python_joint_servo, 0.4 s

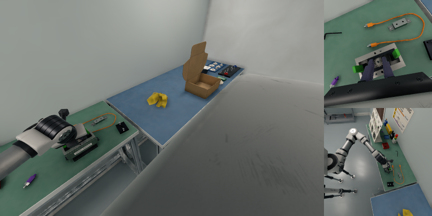R joints -58 99 86 127 110 70 -62, 741 -67 79, 54 -12 -83, -22 -97 0, 24. Torso joints 587. Base. Camera 226 -65 539, 50 -59 -64, -76 -65 0
arm.servo_j([-1.017, 1.726, 1.509, 2.216, 1.924, 1.215, -1.079])
arm.gripper.move(0.024)
torso.move(0.587)
base.move(0.000, 0.000, 0.000)

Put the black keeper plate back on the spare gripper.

arm.servo_j([-0.980, 1.781, 1.391, 2.141, 1.741, 1.315, -1.182])
